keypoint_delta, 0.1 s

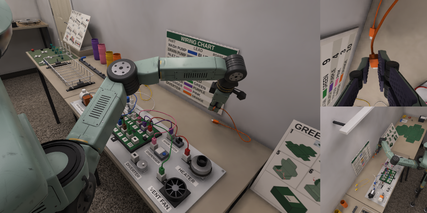R 254 455 675, 2 90 43, -38 41 -83, 15. Base. Camera 1450, 2 57 82, 100 -3 0

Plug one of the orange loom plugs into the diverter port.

R488482489511498498528489522
